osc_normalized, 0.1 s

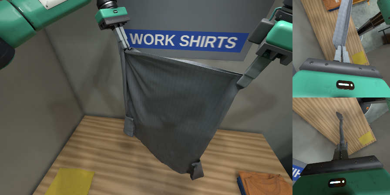R 403 -211 1582, 11 14 -98, -81 59 -1, 3. L 639 110 1577, -30 -39 -87, -81 59 1, 4. Base. Head 3 40. Camera 142 3 1743, 76 4 -65, 5 -100 0

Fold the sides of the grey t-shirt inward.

[0.000, 0.000, 0.000, 0.000, 0.000, 0.000, 0.89, 0.000, 0.000, 0.000, 0.000, 0.000, 0.000, 1.00, 0.000, 0.000, 0.000, 0.000, 0.000]
